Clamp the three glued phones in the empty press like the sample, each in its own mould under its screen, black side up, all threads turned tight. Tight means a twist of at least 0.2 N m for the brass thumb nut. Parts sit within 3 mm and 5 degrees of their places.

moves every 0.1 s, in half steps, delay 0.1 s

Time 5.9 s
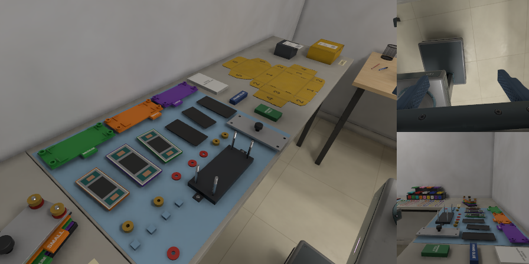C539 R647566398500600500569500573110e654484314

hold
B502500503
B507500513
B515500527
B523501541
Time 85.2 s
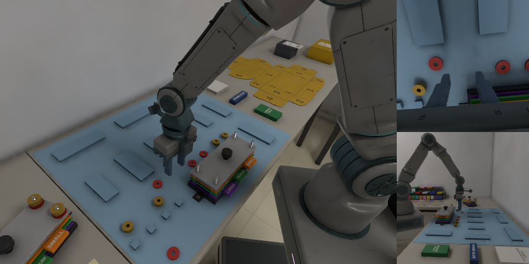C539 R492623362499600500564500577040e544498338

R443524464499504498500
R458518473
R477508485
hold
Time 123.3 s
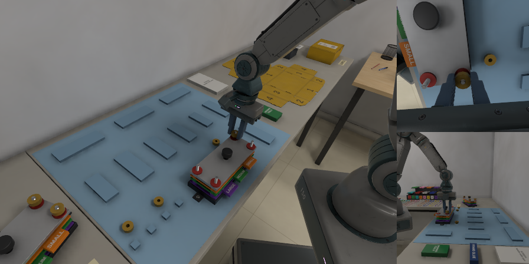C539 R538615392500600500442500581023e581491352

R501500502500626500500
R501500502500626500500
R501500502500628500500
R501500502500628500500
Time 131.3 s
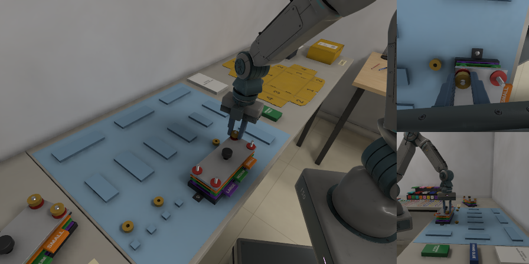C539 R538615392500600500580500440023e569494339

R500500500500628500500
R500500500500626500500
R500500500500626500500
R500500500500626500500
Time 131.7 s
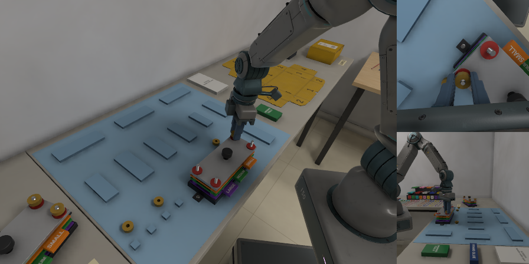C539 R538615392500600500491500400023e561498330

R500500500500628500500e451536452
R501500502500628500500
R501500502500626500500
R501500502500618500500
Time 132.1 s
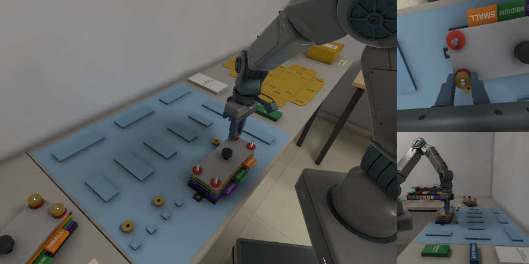C539 R538615392499600500417499445023e551506321

R501500502502576499500
R501500502502532499500
hold
hold
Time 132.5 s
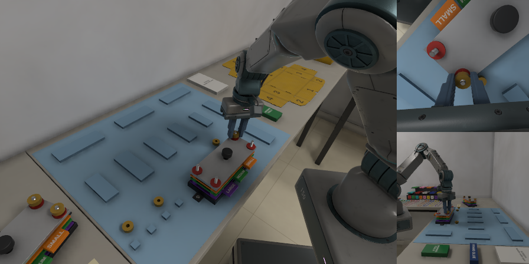C539 R537615392499600500403499477023e547510318

R501500502500448500511
R501500502500400500500
R501500502500374500500
R499500498502372499500
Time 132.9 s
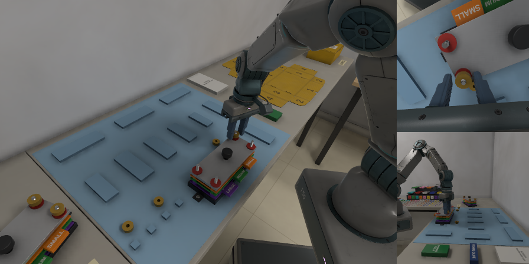C539 R538616392499600500422499437034e551506321

R499500498502372499500
R500500500500374500500
R500498500500374500500
R500498500500374500500
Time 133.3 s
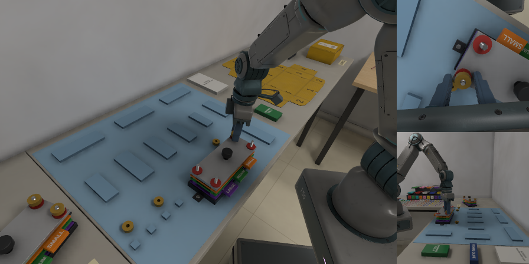C539 R538616392499600500512500401034e562497332

R500500500500374500500
R501500502500374500500
R500500500500372500500
R502500499500372500500
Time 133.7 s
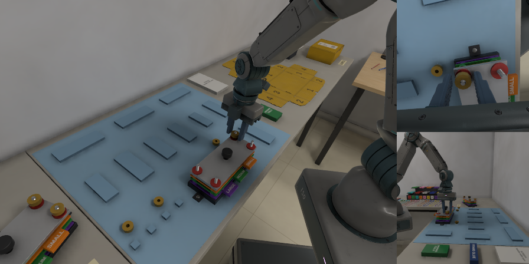C539 R538615392499600500585501448034e569494339

R500500500500374500500
R500500500500374500500
R500500500500374500500
R500500500500374500500
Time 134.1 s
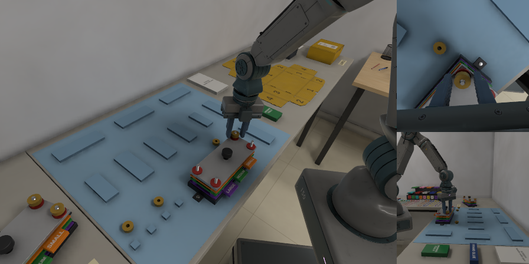C539 R538616392499600500597501523034e573493344

R500498500500374500500
R500500500502372499500
R500500500502372499500
R500500500500374500500
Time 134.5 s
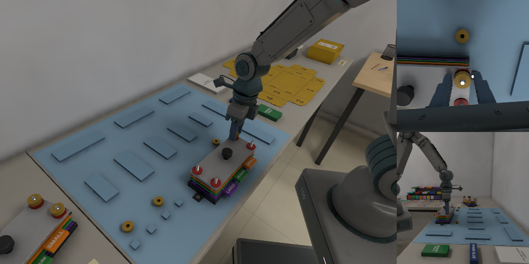C539 R538615393500600500542500591034e577492348

R500500500500374500500
R500500500500374500500
R499500498500372500500
R500500500500372500500
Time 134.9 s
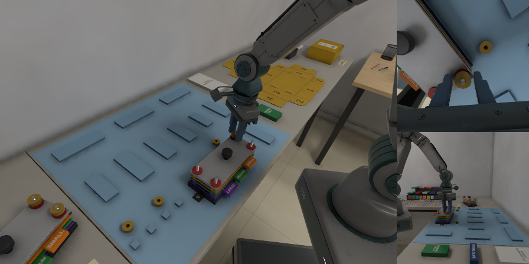C539 R538615393500600500456500590034e580491352

R500500500500374500500
R500500500500374500500e508500509
R500500500500374500500
R500500500500380500500
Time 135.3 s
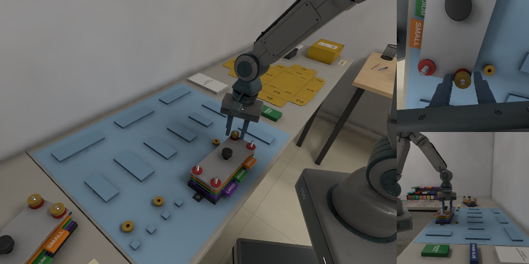C539 R538616393500600500402500521034e582491355

R500498500500422500500
hold
hold
hold
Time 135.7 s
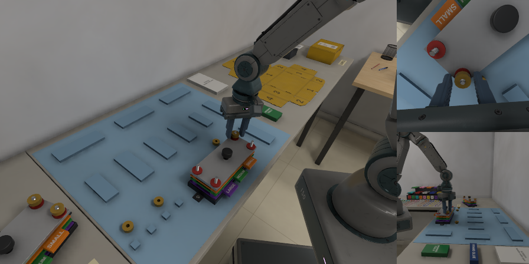C539 R538615393500600500403500476034e584491356

R500500500500514500479
R500500500500532500500
R500500500500568500500
R500500500500604500500
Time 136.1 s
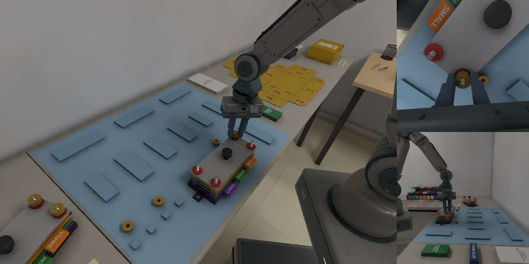C539 R538615393500600500400500491023e584491356

R500500500500624500500
R500500500500628500500
R500500500500626500500
R500500500500626500500
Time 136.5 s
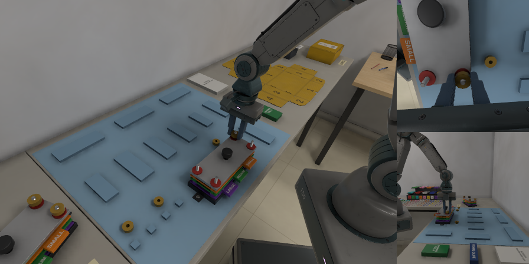C539 R538615393500600500436500577023e581491352

R500500500500626500500
R500502500500628500500
R500502500500628500500
R501502502500628500500
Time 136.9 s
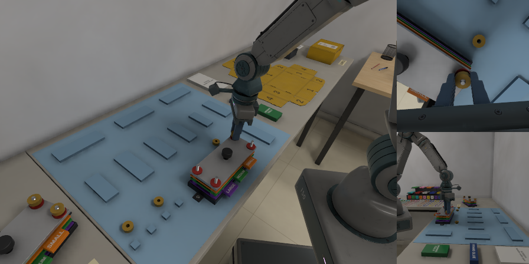C539 R538615392500600500509500600023e579491350

R501502502500626500500
R500502500500626500500
R500502500500628500500
R500502500500628500500
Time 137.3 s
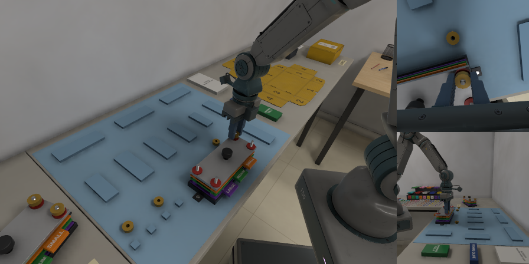C539 R538615392500600500583500555023e575492346

R500502500500628500500e474506472
R500502500500626500500
R500502500500626500500
R500502500500628500500
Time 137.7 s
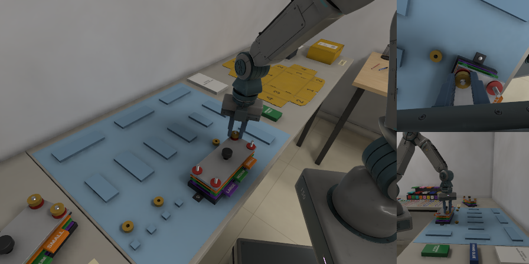C539 R538615392500600500595500469023e571493341

R500502500500628500500
R500502500500626500500
R500502500500626500500
R501502502500628500500
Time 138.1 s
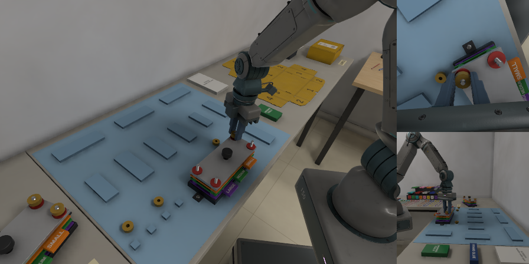C539 R538616392500600500524500403023e563497333

R501502502500628500500
R501502502500628500500
R500502500500626500500
R500502500500618500500e451542455
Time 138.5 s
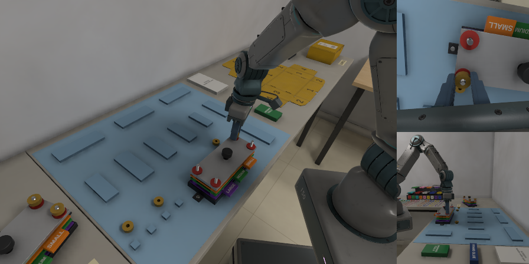C539 R538616392499600500448499414023e557501327

R500500500500578500500
hold
R501500502500508500500
hold
